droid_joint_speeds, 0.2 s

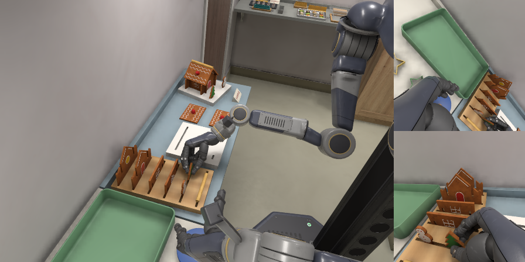R joints -78 38 88 89 7 -53 0, 534 46 43, 13 70 -71, 98 -17 1, 2, tips 15 37 124, 24 54 125, 7 54 126, -10 40 64, -21 39 58. L joints 85 73 -78 91 105 -69 69, 491 316 225, 13 -92 -37, -66 -36 66, 96, tips 15 12 123, 21 -106 124, 4 -106 125, -13 -107 122, -28 -104 102. Torso joints 575. Base. Camera 492 633 722, 4 -75 -66, -99 -10 5

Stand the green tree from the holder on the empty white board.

[0.00, 0.04, -0.03, 0.06, -0.06, -0.06, 0.04, 1.00, 0.000, 0.000, 0.000, 0.000, 0.000, 0.000, 0.000, 0.000, 0.000, 0.000, 0.000, -0.012, 0.003, 0.000, -0.009, 0.00, 0.00, 0.00, 0.00, 0.00, 0.00, 0.00, 0.00, 0.000, 0.000, 0.000, 0.000, 0.000, 0.000, 0.000, 0.000, 0.000, 0.000, 0.000, 0.000, 0.000, 0.000, 0.000, 0.000, 0.000, 0.000, 0.00]
